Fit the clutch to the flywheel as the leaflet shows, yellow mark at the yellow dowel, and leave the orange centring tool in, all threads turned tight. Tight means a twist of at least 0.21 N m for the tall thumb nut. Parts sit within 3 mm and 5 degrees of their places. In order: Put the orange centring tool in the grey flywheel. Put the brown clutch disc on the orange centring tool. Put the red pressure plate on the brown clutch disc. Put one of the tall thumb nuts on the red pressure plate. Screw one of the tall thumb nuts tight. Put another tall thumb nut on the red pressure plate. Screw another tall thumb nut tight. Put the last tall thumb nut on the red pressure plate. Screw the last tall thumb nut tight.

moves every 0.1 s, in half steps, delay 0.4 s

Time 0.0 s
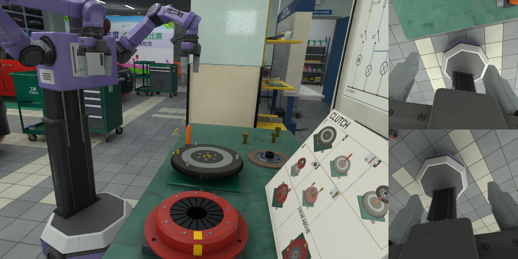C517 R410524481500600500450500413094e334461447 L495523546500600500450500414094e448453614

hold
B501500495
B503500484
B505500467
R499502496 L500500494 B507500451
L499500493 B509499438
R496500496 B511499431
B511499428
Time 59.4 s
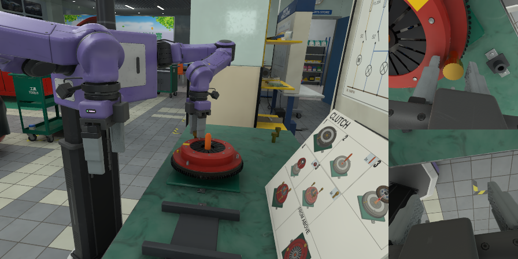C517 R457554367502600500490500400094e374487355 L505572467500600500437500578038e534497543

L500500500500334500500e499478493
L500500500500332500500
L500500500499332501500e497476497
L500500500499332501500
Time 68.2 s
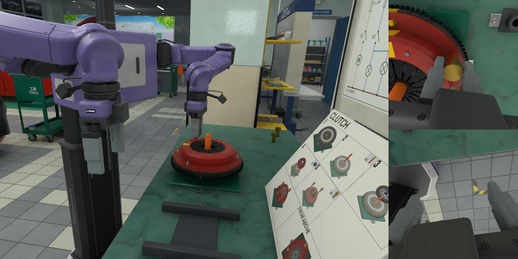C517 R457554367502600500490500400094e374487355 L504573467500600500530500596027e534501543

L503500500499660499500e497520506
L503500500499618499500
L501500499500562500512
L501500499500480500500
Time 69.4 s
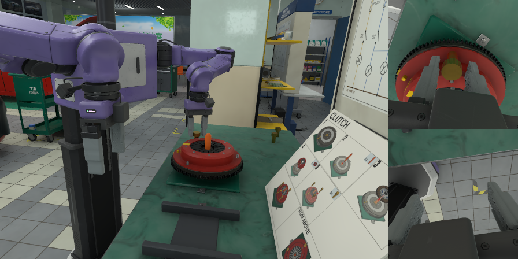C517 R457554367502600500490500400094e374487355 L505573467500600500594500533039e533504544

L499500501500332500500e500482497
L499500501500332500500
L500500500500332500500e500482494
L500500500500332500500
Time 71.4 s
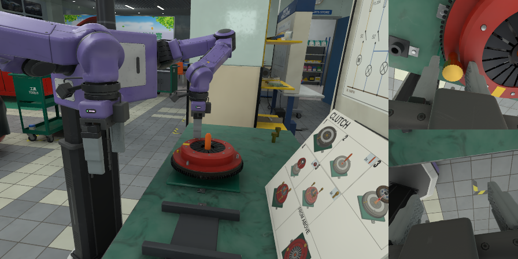C517 R457554367502600500490500400094e374487355 L505573466500600500509500400039e533487539

L500500500500656500500e504530510
L500500500500664500493
L501500501500666500504e503530511
L500500503500668500500
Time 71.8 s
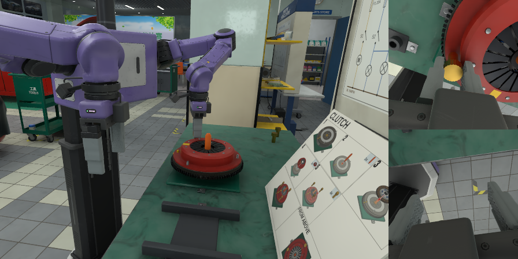C517 R457554367502600500490500400094e374487355 L504573466500600500501500400027e533486539

L500500503500668500500e501528510
L500500503500668500500
L501500501500668500500e501526510
L503500503500668500500
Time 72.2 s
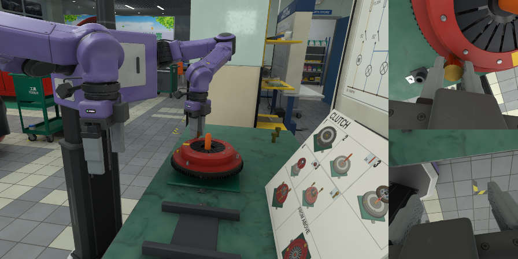C517 R457554367502600500490500400094e374487355 L504573466500600500424500435027e533490540

L503500503500668500500e500524508
L503500503500668500500
L503500503500668500500e500526511
L503500503500668500500
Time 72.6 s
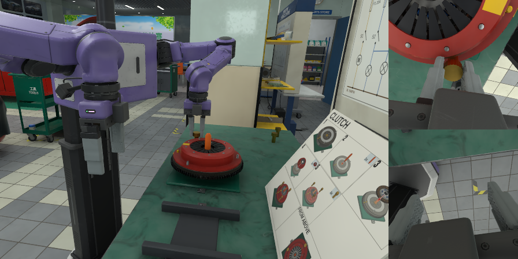C517 R457555367502600500490500400094e374487355 L504573466500600500402500518027e534494541

L504500501500668500500e499528504
L504500501501668499500
L504500501501666499500
L504500501500666500500e499520501
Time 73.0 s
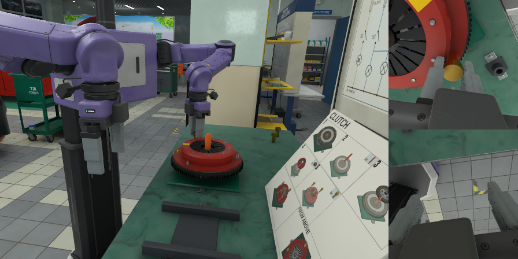C517 R457554367502600500490500400094e374487355 L504573466500600500453500588027e534498542

L504500501500666500500
L503500500500668500500e497520503
L503500500500660500500
L501500501499620499500
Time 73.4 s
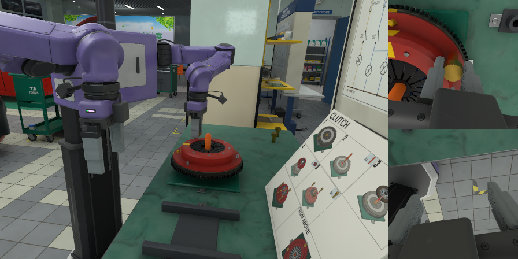C517 R457554367502600500490500400094e374487355 L504573467500600500539500592027e534501543

L501500501499572499500
hold
L501500501500512500500
hold
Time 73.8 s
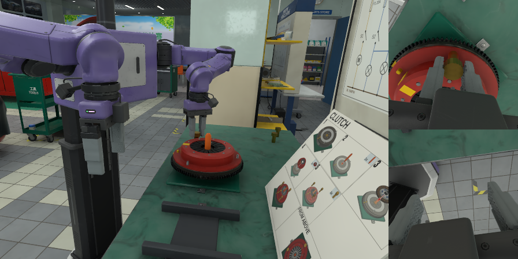C517 R457554367502600500490500400094e374487355 L504573466500600500595500530028e534504544

hold
hold
L501500501500502500519
hold
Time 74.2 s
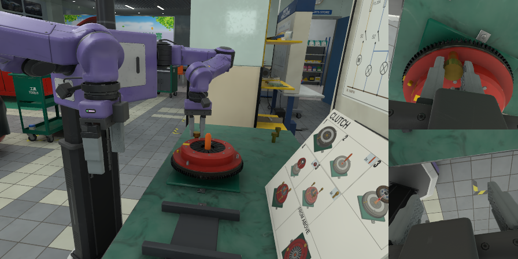C517 R457554367502600500490500400094e374487355 L504573466500600500600500509027e534504544

hold
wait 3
L500496500
L500476500e500494506
L507456504500494500503e497488514
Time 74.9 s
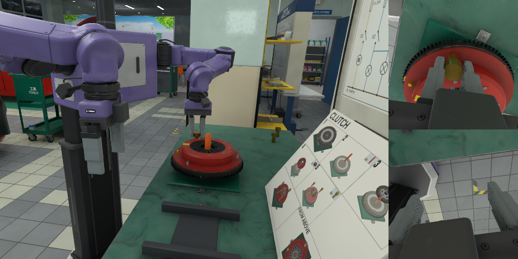C517 R457554367502600500490500400094e374487355 L504573466500600500600500508035e533505544

L532446524500466500500
L562450546500432500500
L587464566500404500500
L598476575500390500500
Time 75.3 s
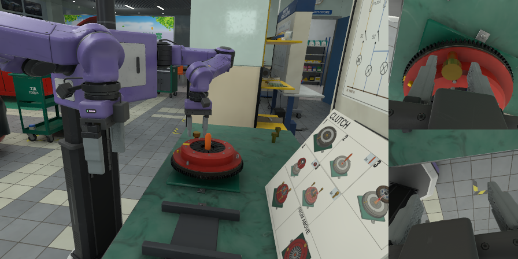C517 R457554367502600500490500400094e374487355 L504572467500600500600500508046e533504544

L604486580500386500500
L605492582501386501500
L605498582503384500500
L605500582503384500500
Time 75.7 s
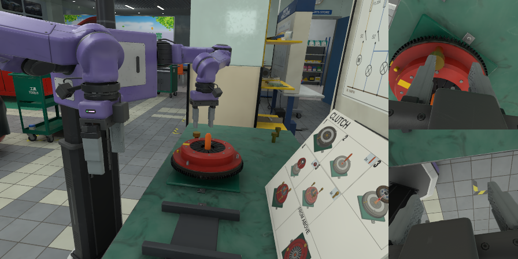C517 R457554367502600500490500400094e374487355 L512565472500600500594500534049e530501554

L605502582501384499500
L608502582501384499500
L608502582501384499500
L608502582500384500500
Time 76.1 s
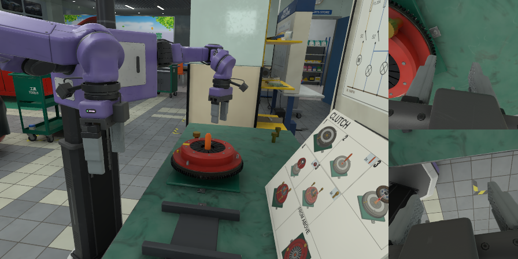C517 R457554367502600500490500400094e374487355 L528563484500600500557501582049e522501568

L607504583500384500500
L607506583501386499500
L607506583501386499500
L607508580501384499500
